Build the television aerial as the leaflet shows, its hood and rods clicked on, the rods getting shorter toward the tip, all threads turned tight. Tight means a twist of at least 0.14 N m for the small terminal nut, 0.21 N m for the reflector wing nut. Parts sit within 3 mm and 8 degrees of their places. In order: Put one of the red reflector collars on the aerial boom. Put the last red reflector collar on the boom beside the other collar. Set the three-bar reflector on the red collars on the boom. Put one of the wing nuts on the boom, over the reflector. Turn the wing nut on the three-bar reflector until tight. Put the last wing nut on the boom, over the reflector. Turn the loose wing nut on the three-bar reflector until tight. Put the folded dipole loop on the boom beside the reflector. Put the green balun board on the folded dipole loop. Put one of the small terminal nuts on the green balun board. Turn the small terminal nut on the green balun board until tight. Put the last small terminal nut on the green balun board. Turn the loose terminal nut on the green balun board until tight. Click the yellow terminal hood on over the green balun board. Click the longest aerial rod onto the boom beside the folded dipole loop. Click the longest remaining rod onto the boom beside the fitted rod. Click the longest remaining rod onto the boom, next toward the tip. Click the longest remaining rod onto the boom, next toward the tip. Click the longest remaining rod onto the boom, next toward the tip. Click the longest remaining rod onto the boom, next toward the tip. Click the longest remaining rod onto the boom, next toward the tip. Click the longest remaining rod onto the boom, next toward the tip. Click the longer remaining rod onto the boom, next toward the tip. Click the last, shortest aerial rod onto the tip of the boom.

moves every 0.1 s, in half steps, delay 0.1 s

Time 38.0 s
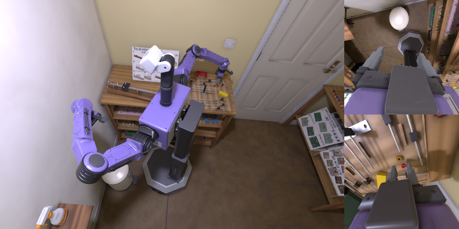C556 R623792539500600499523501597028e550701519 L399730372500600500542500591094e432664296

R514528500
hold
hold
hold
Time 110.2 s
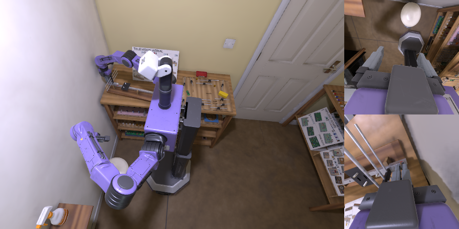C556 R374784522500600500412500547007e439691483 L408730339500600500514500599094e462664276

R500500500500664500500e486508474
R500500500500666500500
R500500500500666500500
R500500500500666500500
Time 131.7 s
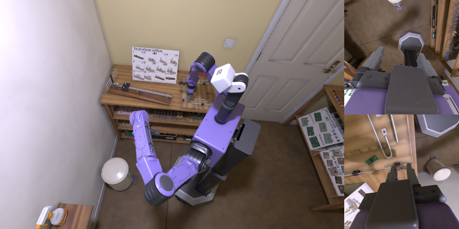C556 R547782482499600500491500400029e549655438 L469730356500600500550500586094e494664278

B526501543
B530501550
R497500500 L499500499 B534501558
B537502566
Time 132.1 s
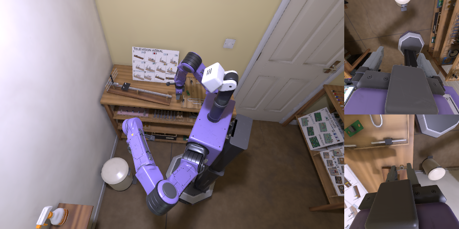C556 R521782480500600500505500400029e530655437 L461730345500600500538500593094e498664271

B540502572
Le497508494 B542502575
R497500497 B543502577
B542502579
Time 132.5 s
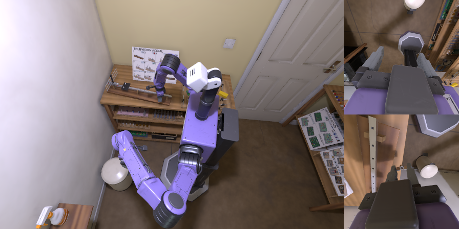C556 R483782471500600500526500403029e500655431 L452730326500600500517500598094e505664261

L501500499 B540502578
B539502575
B536502570
B532502563
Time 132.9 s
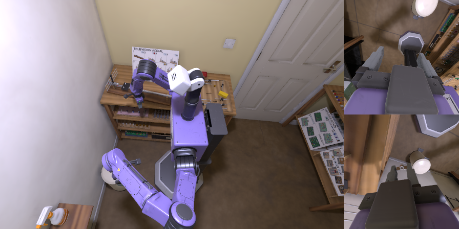C556 R445783453500600500547500412029e471656418 L448730305500600500495500600094e513665253

R501498501 B528501555
B524501544
L503498503 B518500535
R503500503 B512500524
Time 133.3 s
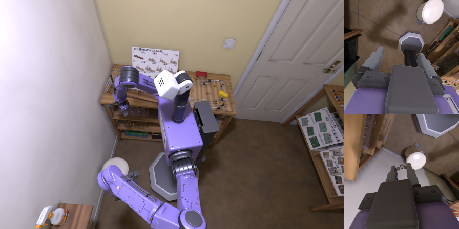C556 R421782435500600500561500421029e452656405 L448730289500600501479499598094e521665249

L501498504 B506500514
R504500504 L501498504e498490507
hold
hold
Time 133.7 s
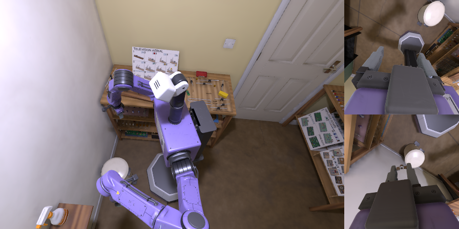C556 R415782430500600500564500423029e448655401 L448730286500600500475500597094e523664249

hold
hold
hold
L500500500
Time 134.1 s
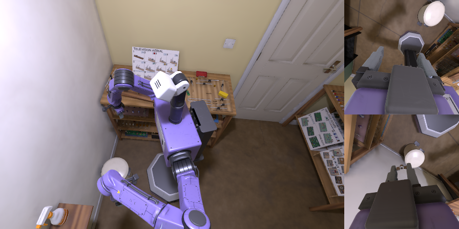C556 R415782430499600500564500423029e447655401 L449730286500600500474500597094e523664249

hold
hold
hold
R495496524500472500500
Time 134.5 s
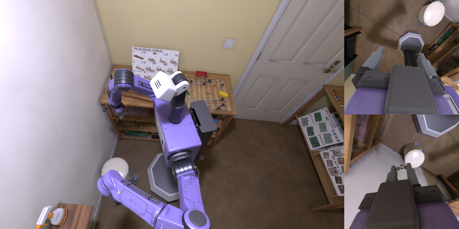C556 R415782430499600500564500423029e447655401 L449730286500600500474500597094e523664249

R489494549500442500500
R482490579500410500500
R479488599500390500500
R477488609501378499500
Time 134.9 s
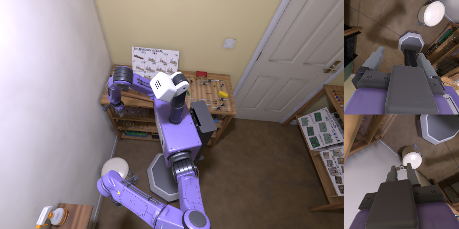C556 R413781437500600500585500447029e445654411 L449730285500600501474499597094e523664249

R476486613501372499500
R476486613503370500500
R477486614501370501500
R477488614501370501500
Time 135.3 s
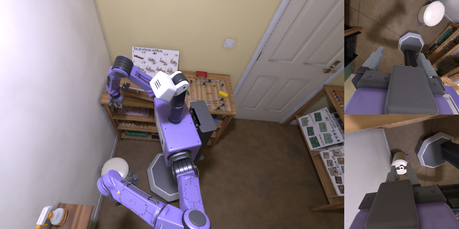C556 R409779454500600500599500513029e443653428 L449730286500600501474500597094e523664249

R477488614500370500500
R476486613500370500500
R477486611501370501500
R477486611501370501500e524520599
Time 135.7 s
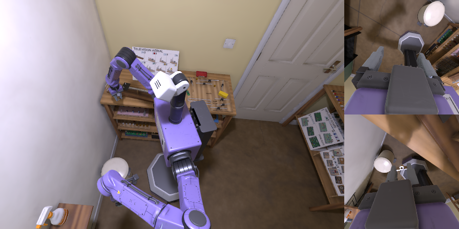C556 R405777472500600499567501575029e446655446 L449730286500600501474500597094e523664249

R477486611501370501500
R477486614503372500500
R476486613501372501500
R477488614501372501500
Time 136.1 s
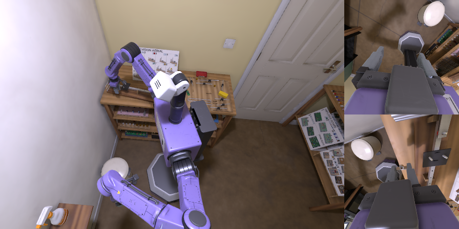C556 R402775490500600499502501600029e451659461 L449730286500600501474499597094e523663249

R476488613501372501500e530552585
R478492610503374500500e520558572
R480496603503382500500e506556552
R485510579503412500500e495552538
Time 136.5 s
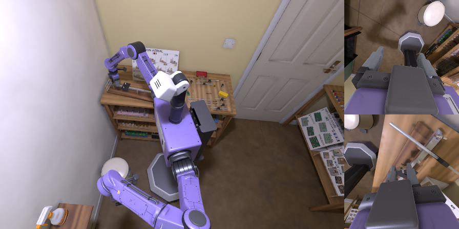C556 R398773507500600499437501578029e455668474 L449730286500600501474500597094e523664249

R488522551501446501500e491544525
R492524527e491530514
R497518511501490501500
R499510504
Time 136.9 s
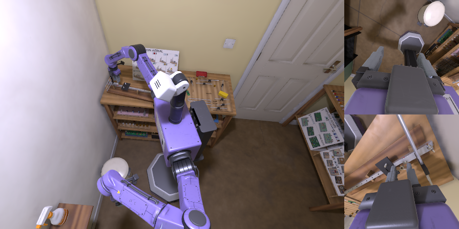C556 R396776516500600500417500556029e454673477 L449730286500600500474500597094e523664249

hold
hold
hold
R491506503
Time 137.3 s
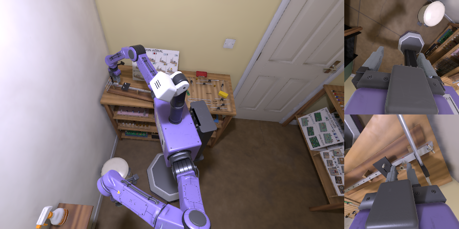C556 R396777516500600500416500554029e453674477 L449730286500600500474500597094e523664249

R486510505
R484514507
R490516504
R496516501
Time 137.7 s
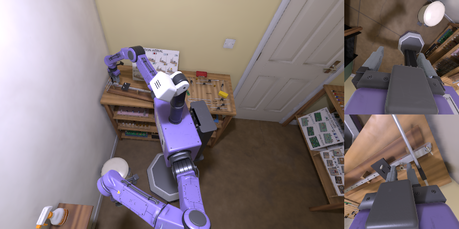C556 R394779517500600500416500554029e452676478 L449730286500600500474500597094e523664249

R499516501
R500516500
R500520500
R500518500
